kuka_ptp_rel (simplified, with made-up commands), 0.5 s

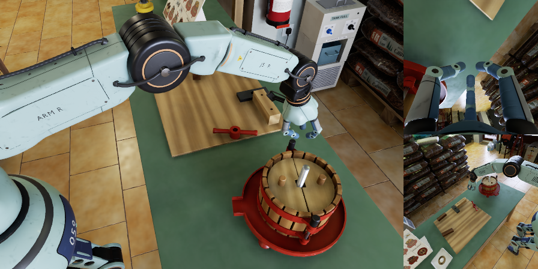R joints -9 67 47 -5 43 11, 743 107 850, 31 1 -95, 95 0 31, 23, tips 0 -20 146, 17 10 146, -17 9 146. Torso joints 302. Base. Camera 315 -380 1491, 17 65 -74, 96 -28 -3

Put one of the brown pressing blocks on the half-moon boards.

PTP_REL {A1 -0.02, A2 0.05, A3 -0.09, A4 -0.03, A5 0.05, A6 0.03}
GRIP(22.8)
SET_base({forward 0.8, left 51.7, turn_left 0.00})
